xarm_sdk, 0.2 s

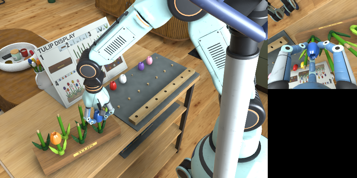R 371 230 141, 1 0 -100, 84 54 0, 28, tips 0 -20 145, 21 12 145, -19 10 145. Base. Camera -118 590 833, 48 -55 -68, -76 -65 0
arm.set_servo_cartesian([371.5, 230.3, 140.6, 179.8, 0.3, 122.4])
arm.set_gripper_position(166)
arm.move_thumb(0.0, -20.4, 145.0)
arm.move_index(20.8, 12.1, 144.6)
arm.move_middle(-18.5, 10.5, 144.8)
base.move(0.0, 0.0, 0.0)

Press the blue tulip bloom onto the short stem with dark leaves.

arm.set_servo_cartesian([371.5, 230.3, 153.6, 180.0, 0.4, 122.4])
arm.set_gripper_position(77)
arm.move_thumb(-1.0, 5.0, 131.8)
arm.move_index(-9.9, -6.0, 124.3)
arm.move_middle(11.5, -6.8, 124.1)
base.move(-0.1, -0.2, 0.0)
